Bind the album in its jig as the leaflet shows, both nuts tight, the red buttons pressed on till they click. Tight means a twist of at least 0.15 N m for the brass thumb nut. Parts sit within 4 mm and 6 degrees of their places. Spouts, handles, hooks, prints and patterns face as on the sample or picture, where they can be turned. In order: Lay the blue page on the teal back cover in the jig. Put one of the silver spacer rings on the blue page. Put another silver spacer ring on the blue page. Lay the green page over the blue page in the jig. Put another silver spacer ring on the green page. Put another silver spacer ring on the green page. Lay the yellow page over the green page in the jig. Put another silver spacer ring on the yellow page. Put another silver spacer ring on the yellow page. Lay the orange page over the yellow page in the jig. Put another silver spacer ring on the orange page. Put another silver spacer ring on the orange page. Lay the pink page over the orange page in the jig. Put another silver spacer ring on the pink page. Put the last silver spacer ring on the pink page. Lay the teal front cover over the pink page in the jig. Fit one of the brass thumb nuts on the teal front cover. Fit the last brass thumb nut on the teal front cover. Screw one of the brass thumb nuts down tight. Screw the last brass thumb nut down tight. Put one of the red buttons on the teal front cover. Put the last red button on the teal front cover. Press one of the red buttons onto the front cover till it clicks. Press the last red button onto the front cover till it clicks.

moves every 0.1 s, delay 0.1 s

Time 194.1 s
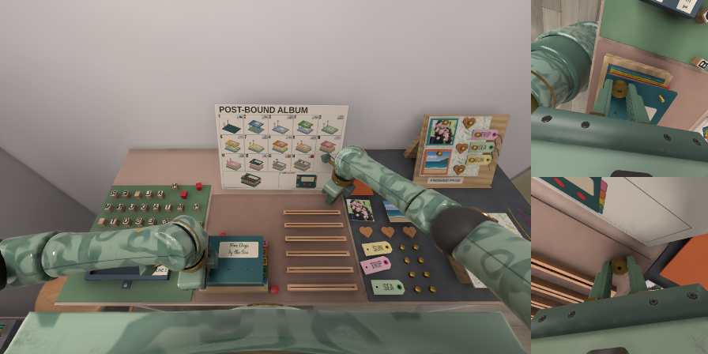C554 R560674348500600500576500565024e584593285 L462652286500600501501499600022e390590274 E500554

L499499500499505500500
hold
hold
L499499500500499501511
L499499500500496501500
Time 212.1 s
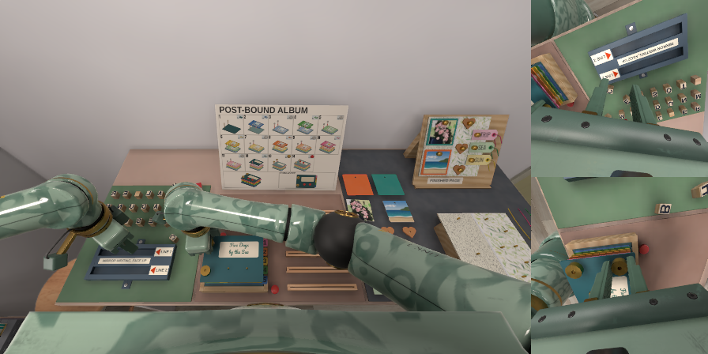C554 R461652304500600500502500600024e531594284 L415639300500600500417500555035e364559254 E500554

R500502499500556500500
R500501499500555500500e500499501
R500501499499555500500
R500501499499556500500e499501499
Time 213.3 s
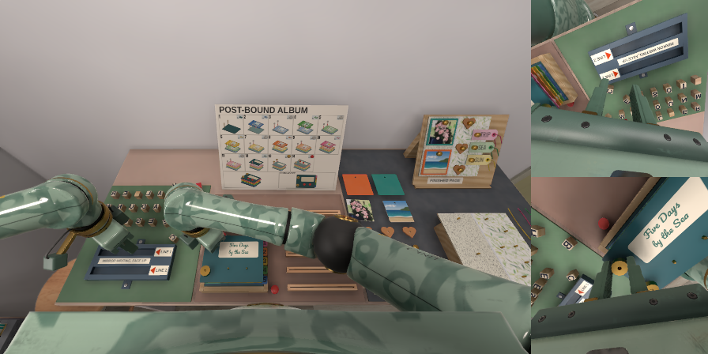C554 R462652304500600500577500436024e531595282 L415639300500600500417500555035e364559254 E500554

hold
R499501499499499500510
R499501499499496500509
R499501499500482500500
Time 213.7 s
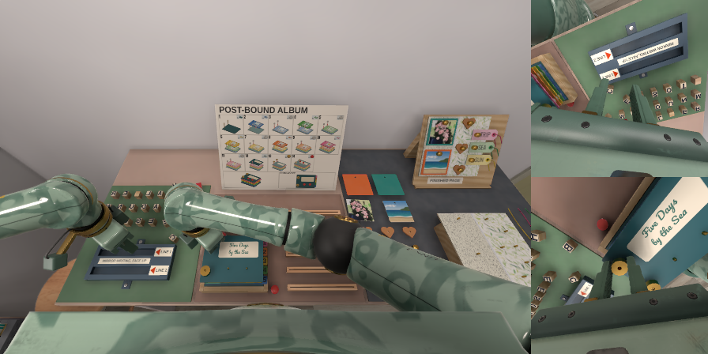C554 R462652304500600500575500434025e531595282 L415639300500600500417500555035e364559254 E500554

R500500499500467500500e502495507
R501500500500455500500
R501499500500448501500
R500499499500446501500
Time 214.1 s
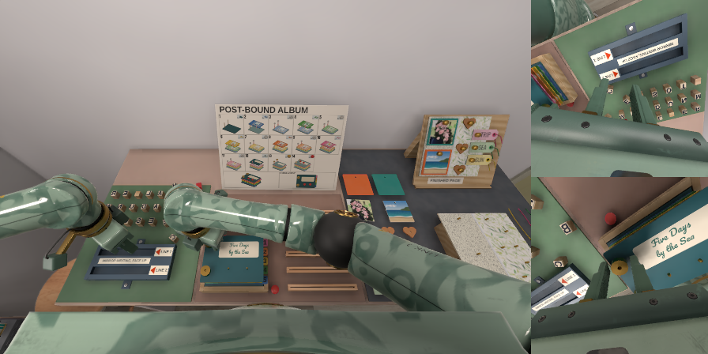C554 R462652303500600500596500473033e531593284 L415638300500600500417500556035e364559254 E500554

R500500500500445500500
R500500500500445500500
R500499500500445500500
R501499500500445500500
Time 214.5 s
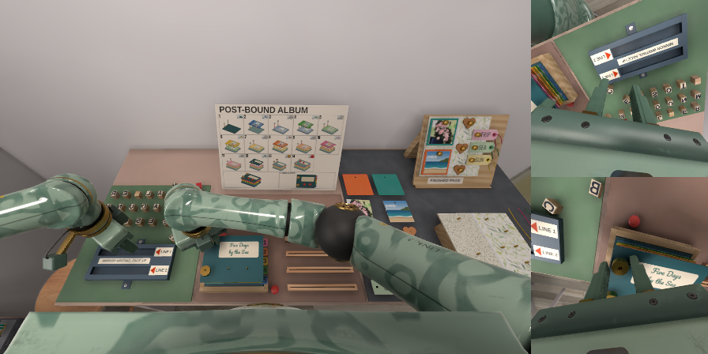C554 R461652303500600500585500552033e532591287 L415638300500600500417500555035e364559254 E500554

R501500500500445500500
R500500500500445500500
R500500500500445500500
R500500499500445500500
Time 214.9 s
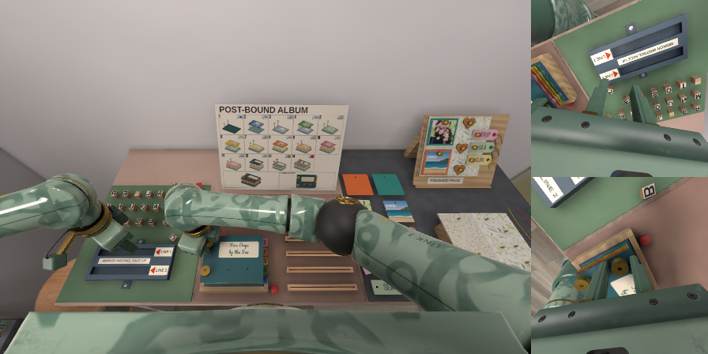C554 R462652303500600500509500600033e532589289 L415638300500600500417500555035e364559254 E500554

R501500499500445500500
R501499500500445500500
R500499500500445501500
R500500500500445501500
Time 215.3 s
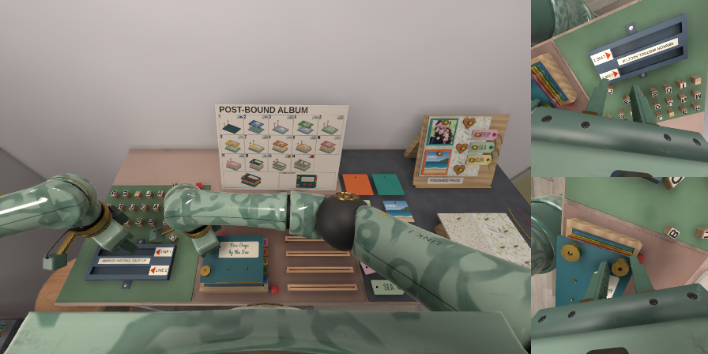C554 R462652303500600500441500581033e532588290 L415638300500600500417500555035e364559254 E500554

R500500500500445500500
R500500500500445500500
R500499500500445500500
R500499500500445500500
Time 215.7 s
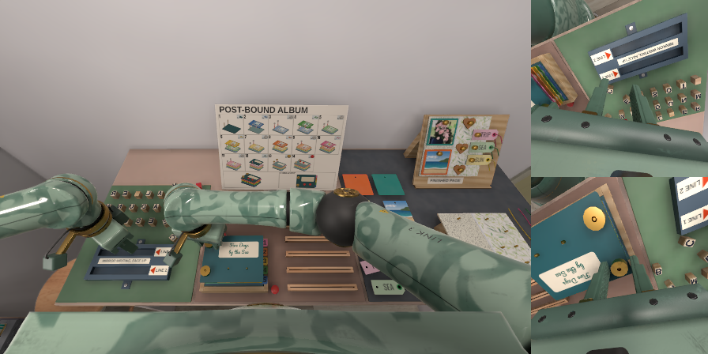C554 R462652303500600500400500500033e532586291 L415638300500600500417500555035e364559254 E500554

R500500499500444501500
R501500499500445501500
R501500500500445500500
R500499500500445500500
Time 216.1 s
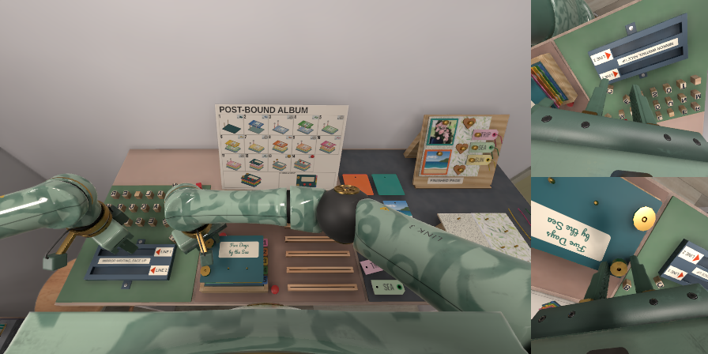C554 R462652303500600500425500433033e532585292 L415638300500600500417500555035e364559254 E500554

R500499500500447500500
R500500500500457500500
R500500499500470501467
R500500499500484501500
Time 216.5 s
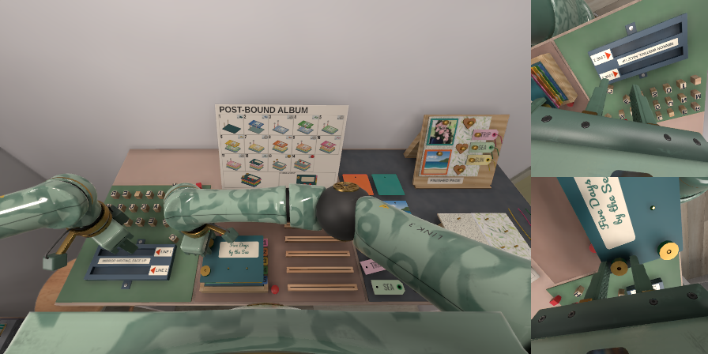C554 R462652303500600500497500400033e532584292 L415638300500600500417500555035e364559254 E500554

R501500500500498500500
R500500499500517500500
R500500499500534500500
R500500499500546500500
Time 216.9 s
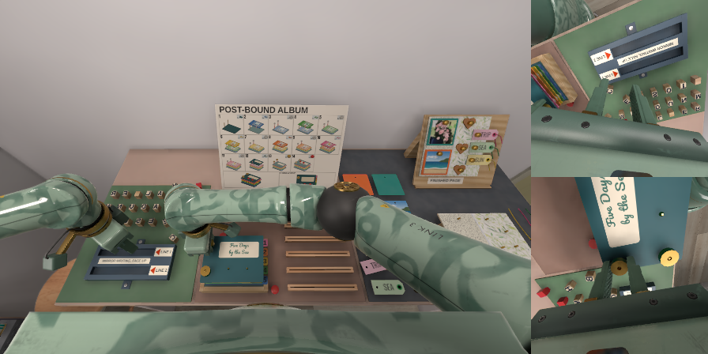C554 R462652303500600500495500400024e532585292 L415638300500600500417500555035e364559254 E500554

R500499499500553500500
R500499499500555500500
R500499499499555500500e499499500
R500499499499555500500
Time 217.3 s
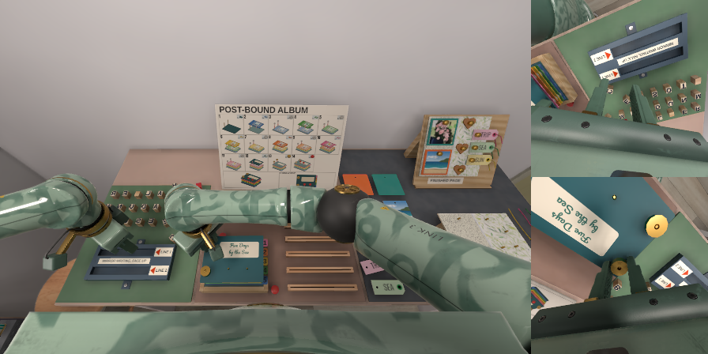C554 R462652303500600501428500430024e532586291 L415638300500600500417500555035e364559254 E500554

R500499499500555500500
R500499499500555500500
R500499499499556500500
R500499499499556500500
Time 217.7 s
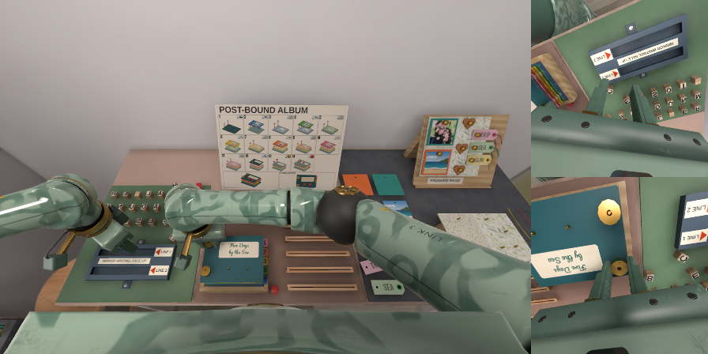C554 R462652304500600500400500506024e532586291 L415639300500600500417500555035e364559254 E500554

R500499499500555500500
R499499499500555500500
R499499499499555500500
R499499499499555500500
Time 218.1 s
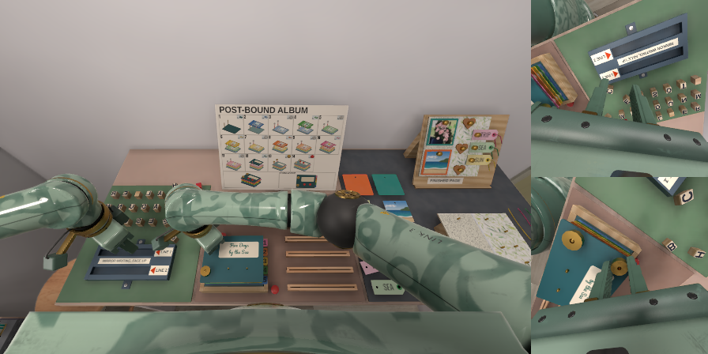C554 R462652304500600500446500584024e532588290 L415639300500600500417500555035e364559254 E500554

R499499499500555500500
R499499499500555500500
R499499499499555500500
R499499499500555500500
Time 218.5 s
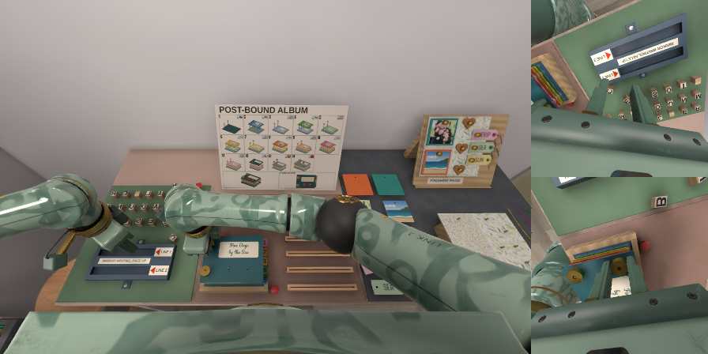C554 R462652303500600500515500599024e532589288 L415639300500600500417500555035e364559254 E500554

R499499500500555500500
R499499500500555500500e500502498
R499499500500555500500
R499499500500555500500
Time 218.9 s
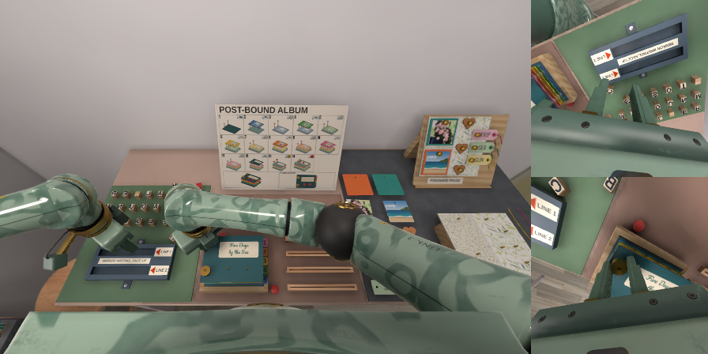C554 R462652303500600500583500556024e532591287 L415639300500600500417500555035e364559254 E500554

R500499500500556500500
R500499500500555500500
R500499500500553500500
R500499500500543500500
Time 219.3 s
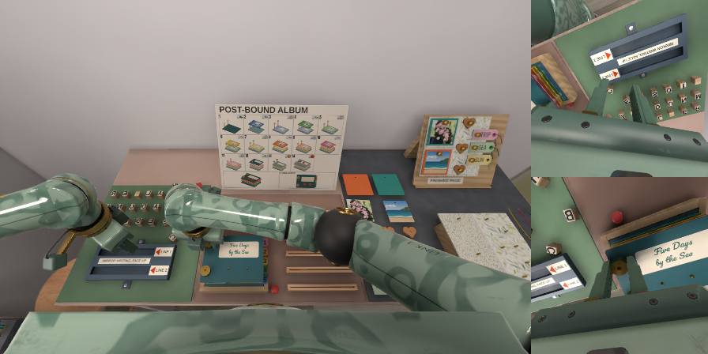C554 R462652303500600500597500476024e531593284 L415638300500600500417500555035e364559254 E500554

R500499500500530500500
R500499500500516500500
hold
hold
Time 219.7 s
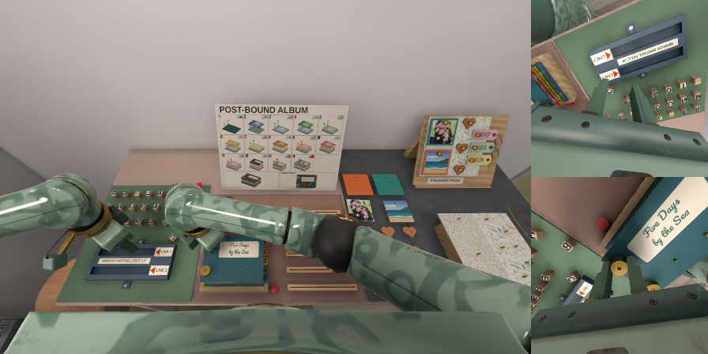C554 R462652303500600500575500434024e531594283 L415638300500600500417500555035e364559254 E500554

R500499499500500500500
hold
R500499499500500500510
R500499500500499500509
R500499500500490500500
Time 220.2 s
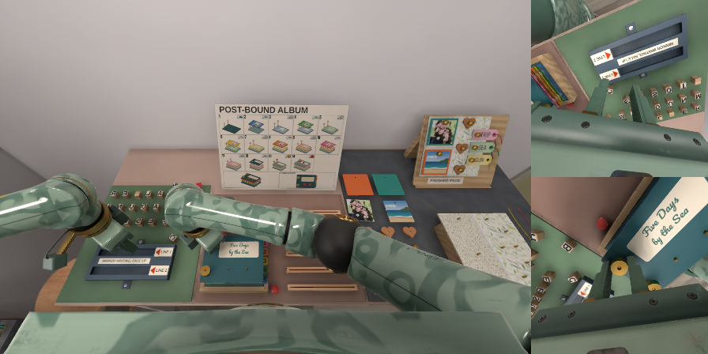C554 R462652303500600500575500434034e531595282 L415638300500600500417500555035e364559254 E500554

R500499500500474500500
R501500500500460500500
R501500500500451500500
R500499499500447500500e501492508
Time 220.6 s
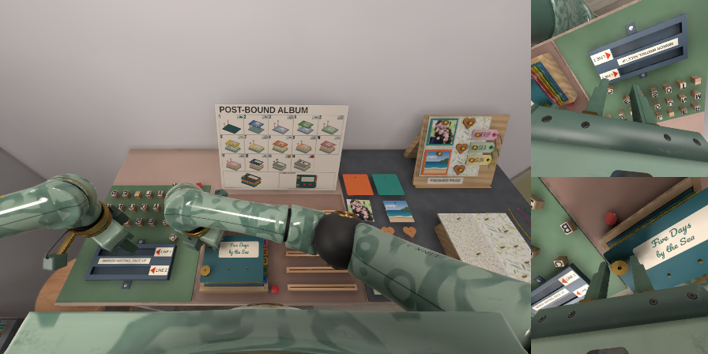C554 R462652303500600500598500483033e531593284 L415638300500600500417500555035e364559254 E500554

R500500499500445500500
R500500500500445500500
R501500500500445500500
R501499500500445500500
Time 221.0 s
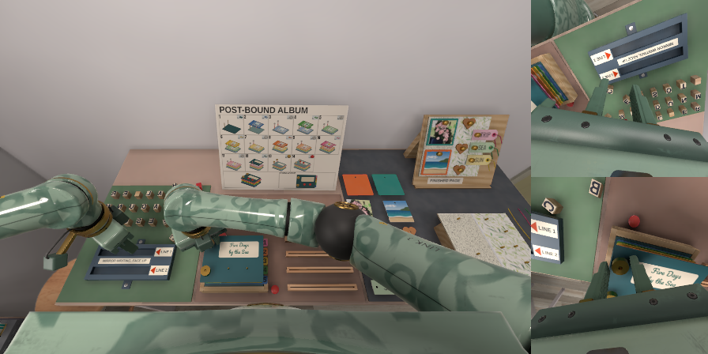C554 R462652303500600500580500561033e532590287 L415639300500600500417500555035e364559254 E500554

R500499500500445500500
R500500500500445500500
R500500500500445500500
R501500500500445500500
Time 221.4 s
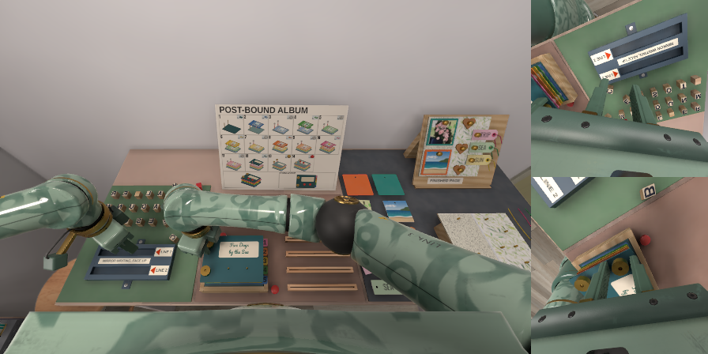C554 R462652303500600500519500598033e532589288 L415639300500600500417500555035e364559254 E500554

R501499499500445500500
R500499499500445500500
R500499500500445500500
R500500500500445500500
